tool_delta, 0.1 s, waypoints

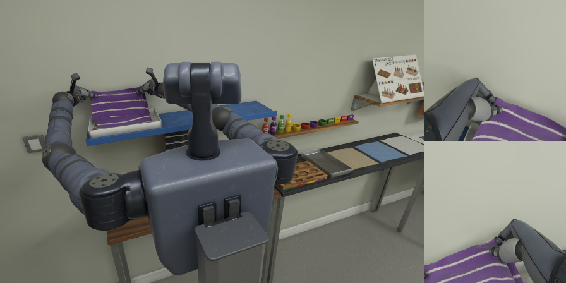R -364 355 1261, -87 42 25, 15 -25 96, 0, tips 14 41 125, 16 53 126, 6 45 62, -10 43 56, -22 42 51. L -560 355 1193, 49 42 77, 75 26 -61, 0, tips 15 -40 125, 16 -52 126, 7 -45 63, -10 -43 56, -22 -42 51. Base. Camera 1816, 0 45 89, 100 1 0

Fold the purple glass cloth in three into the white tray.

R500500500500500500501t501511496i502489496m500500500r500500500l500500500 L499501501t501488497i502511496m500500500r500500500l500500500 B500500500
